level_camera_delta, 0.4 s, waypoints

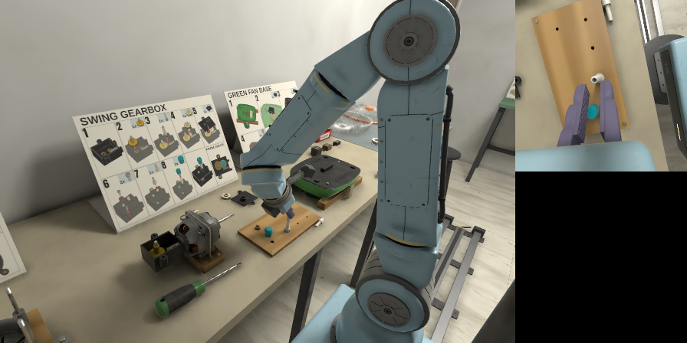R 108 427 594, 42 82 39, 69 -1 -72, 15. Base. Camera 509, 3 47 88, 100 -7 0

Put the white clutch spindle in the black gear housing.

R501504502500499500504 B500500500
